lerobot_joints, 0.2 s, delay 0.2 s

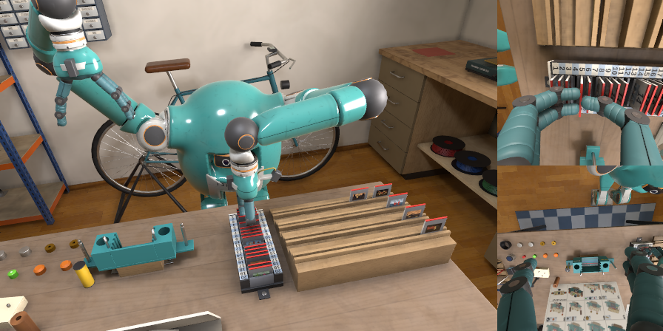R joints 45 143 22 93 -32 115 123, 311 -310 324, 0 0 -100, 0 100 0, 126, tips 0 -75 146, 12 74 147, -12 74 147. L joints 140 47 -87 103 -66 84 84, 436 -2 61, -1 -1 -100, 100 -1 -1, 0, tips 0 10 129, 12 -8 131, -12 -8 130. Torso joints 351. Base. Camera 1010 -64 598, -83 11 -55, 17 98 -6
{"right_j1.pos": 45.4, "right_j2.pos": 142.6, "right_j3.pos": 22.1, "right_j4.pos": 92.7, "right_j5.pos": -31.5, "right_j6.pos": 115.0, "right_j7.pos": 123.3, "right_grip.pos": 100, "right_thumb_x.pos": 0.0, "right_thumb_y.pos": -74.9, "right_thumb_z.pos": 145.6, "right_index_x.pos": 11.5, "right_index_y.pos": 73.6, "right_index_z.pos": 146.7, "right_middle_x.pos": -11.5, "right_middle_y.pos": 73.6, "right_middle_z.pos": 146.7, "left_j1.pos": 140.5, "left_j2.pos": 46.8, "left_j3.pos": -86.6, "left_j4.pos": 103.1, "left_j5.pos": -65.6, "left_j6.pos": 84.0, "left_j7.pos": 83.8, "left_grip.pos": 0, "left_thumb_x.pos": 0.0, "left_thumb_y.pos": 9.7, "left_thumb_z.pos": 129.1, "left_index_x.pos": 11.5, "left_index_y.pos": -7.6, "left_index_z.pos": 130.8, "left_middle_x.pos": -11.5, "left_middle_y.pos": -7.7, "left_middle_z.pos": 130.3, "t1.pos": 351.4, "forward.pos": 0.0, "left.pos": 0.0, "turn_left.pos": 0.0}

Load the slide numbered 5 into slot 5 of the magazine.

{"right_j1.pos": 45.4, "right_j2.pos": 142.6, "right_j3.pos": 22.1, "right_j4.pos": 92.7, "right_j5.pos": -31.5, "right_j6.pos": 115.0, "right_j7.pos": 123.4, "right_grip.pos": 100, "right_thumb_x.pos": 0.0, "right_thumb_y.pos": -74.9, "right_thumb_z.pos": 145.6, "right_index_x.pos": 11.5, "right_index_y.pos": 73.6, "right_index_z.pos": 146.8, "right_middle_x.pos": -11.5, "right_middle_y.pos": 73.6, "right_middle_z.pos": 146.8, "left_j1.pos": 141.6, "left_j2.pos": 47.7, "left_j3.pos": -85.5, "left_j4.pos": 102.5, "left_j5.pos": -64.1, "left_j6.pos": 85.8, "left_j7.pos": 83.1, "left_grip.pos": 11, "left_thumb_x.pos": 0.0, "left_thumb_y.pos": 16.6, "left_thumb_z.pos": 129.1, "left_index_x.pos": 11.5, "left_index_y.pos": -14.6, "left_index_z.pos": 130.6, "left_middle_x.pos": -11.5, "left_middle_y.pos": -14.7, "left_middle_z.pos": 130.2, "t1.pos": 351.4, "forward.pos": 0.0, "left.pos": -0.1, "turn_left.pos": 0.0}
